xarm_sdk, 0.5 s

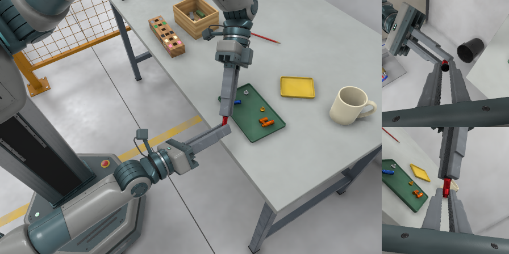R 557 448 152, 15 98 -9, 78 -7 63, 12. L 536 479 181, 44 -63 -65, -16 65 -74, 15. Camera 845 144 771, -47 33 -82, 67 74 -8
right.set_servo_cartesian([556.7, 447.5, 151.6, 97.8, -50.7, 165.0])
right.set_gripper_position(82)
left.set_servo_cartesian([536.5, 479.0, 181.2, -131.0, 10.8, -154.2])
left.set_gripper_position(99)

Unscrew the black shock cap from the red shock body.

right.set_servo_cartesian([557.5, 447.5, 151.2, 97.9, -50.8, 164.8])
right.set_gripper_position(1)
left.set_servo_cartesian([537.9, 478.3, 180.6, -150.0, -41.9, -96.0])
left.set_gripper_position(0)
